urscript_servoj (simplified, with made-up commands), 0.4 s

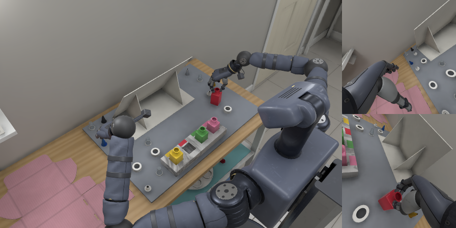R joints 96 67 -103 94 105 -47 -22, 567 -322 967, 0 0 -100, 73 68 0, 21, tips 15 28 124, 24 64 126, 6 64 125, -10 40 63, -21 39 56. L joints 67 62 -36 114 67 -97 38, 518 322 1128, 0 0 -100, -100 0 0, 96, tips 15 12 123, 21 -106 124, 4 -106 125, -13 -107 122, -28 -104 102. Torso joints 694. Base. Camera -85 600 1985, 50 -45 -74, -67 -74 1
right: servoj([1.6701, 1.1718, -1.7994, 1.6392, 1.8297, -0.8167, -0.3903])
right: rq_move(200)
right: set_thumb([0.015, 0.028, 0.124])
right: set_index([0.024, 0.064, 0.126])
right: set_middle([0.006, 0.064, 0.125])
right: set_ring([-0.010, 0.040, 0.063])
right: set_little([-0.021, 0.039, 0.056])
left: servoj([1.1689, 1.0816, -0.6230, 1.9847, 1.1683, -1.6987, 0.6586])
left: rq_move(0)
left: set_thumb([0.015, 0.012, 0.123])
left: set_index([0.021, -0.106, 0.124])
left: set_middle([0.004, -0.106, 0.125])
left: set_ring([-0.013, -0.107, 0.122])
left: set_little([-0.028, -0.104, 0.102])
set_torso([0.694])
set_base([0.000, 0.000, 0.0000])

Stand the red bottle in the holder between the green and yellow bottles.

right: servoj([1.7690, 1.1776, -1.7310, 1.6550, 1.8270, -0.9638, -0.3056])
right: rq_move(239)
right: set_thumb([0.017, 0.045, 0.119])
right: set_index([0.023, 0.055, 0.123])
right: set_middle([0.006, 0.055, 0.122])
right: set_ring([-0.010, 0.040, 0.059])
right: set_little([-0.021, 0.039, 0.054])
left: servoj([1.1678, 1.0832, -0.6222, 1.9852, 1.1692, -1.6974, 0.6582])
set_base([0.000, 0.000, -0.0003])
